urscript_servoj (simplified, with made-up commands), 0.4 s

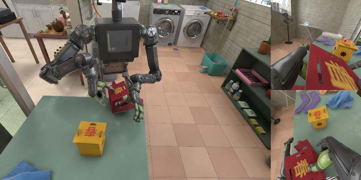R joints 41 45 -35 128 51 -90 116, 454 -127 106, 13 73 -67, 72 -53 -45, 52, tips 15 1 125, 15 92 125, 6 43 74, -10 40 66, -21 39 60. L joints 23 10 -44 108 -11 -55 88, 526 -55 40, 42 -68 -60, -91 -35 -24, 96, tips 16 36 106, 21 -129 107, 4 -130 108, -13 -130 104, -30 -124 85. Torso joints 333. Base. Camera 1010 -165 619, -73 24 -64, 26 96 6
right: servoj([0.7209, 0.7793, -0.6028, 2.2418, 0.8916, -1.5762, 2.0175])
right: rq_move(118)
right: set_thumb([0.015, 0.001, 0.125])
right: set_index([0.015, 0.092, 0.125])
right: set_middle([0.006, 0.043, 0.074])
right: set_ring([-0.010, 0.040, 0.066])
right: set_little([-0.021, 0.039, 0.060])
left: servoj([0.3955, 0.1687, -0.7690, 1.8936, -0.1962, -0.9633, 1.5388])
left: rq_move(0)
left: set_thumb([0.016, 0.036, 0.106])
left: set_index([0.021, -0.129, 0.107])
left: set_middle([0.004, -0.130, 0.108])
left: set_ring([-0.013, -0.130, 0.104])
left: set_little([-0.030, -0.124, 0.085])
set_torso([0.333])
set_base([0.000, 0.000, 0.0000])

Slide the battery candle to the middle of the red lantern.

right: rq_move(117)
right: set_thumb([0.015, 0.001, 0.124])
right: set_little([-0.021, 0.039, 0.059])
left: servoj([0.4400, 0.2121, -0.7879, 1.9140, -0.1621, -0.9865, 1.5689])
left: set_thumb([0.013, 0.037, 0.106])
left: set_ring([-0.013, -0.130, 0.105])
left: set_little([-0.030, -0.125, 0.084])
set_base([0.000, 0.000, 0.0001])
